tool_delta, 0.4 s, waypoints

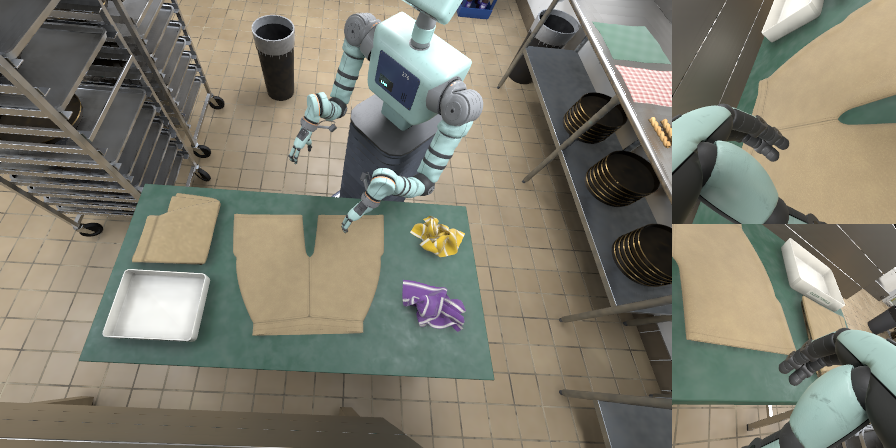R -69 941 739, -1 100 1, -67 0 -74, 66, tips 13 -1 105, 18 79 106, 3 78 105. L 123 961 467, 0 100 1, 73 -1 69, 66, tips 13 1 105, 18 -79 106, 4 -78 105. Base. Camera 1147, 6 90 43, 100 -7 0

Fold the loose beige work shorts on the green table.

R562487490500501479490t500509500i500494500m500498500 L458470487500500493490t500491500i500506500m500502500 B500500500
